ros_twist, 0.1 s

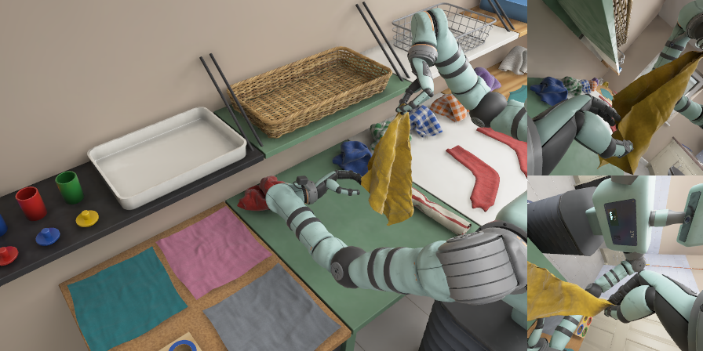R 436 0 442, 19 61 -77, -96 29 0, 0, tips 10 32 104, 16 40 105, 2 38 105. L 485 68 211, -84 -54 0, -54 84 0, 36, tips 13 -15 105, 18 -64 105, 4 -64 105. Base. Camera -129 776 1028, 63 -43 -65, -58 -81 -4

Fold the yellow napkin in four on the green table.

right_twist: {linear: {x: 0.000, y: 0.000, z: 0.000}, angular: {x: 0.00, y: 0.00, z: 0.00}}
right_gripper: {position: 0.000}
right_thumb: {thumb_x: 0.000, thumb_y: 0.000, thumb_z: 0.000}
right_index: {index_x: 0.000, index_y: 0.000, index_z: 0.000}
right_middle: {middle_x: 0.000, middle_y: 0.000, middle_z: 0.000}
left_twist: {linear: {x: -0.054, y: -0.018, z: -0.001}, angular: {x: 0.00, y: 0.00, z: 0.00}}
left_gripper: {position: 0.036}
left_thumb: {thumb_x: 0.000, thumb_y: 0.000, thumb_z: 0.000}
left_index: {index_x: 0.000, index_y: 0.000, index_z: 0.000}
left_middle: {middle_x: 0.000, middle_y: 0.000, middle_z: 0.000}
cmd_vel: {linear: {x: 0.000, y: 0.000}, angular: {z: 0.00}}
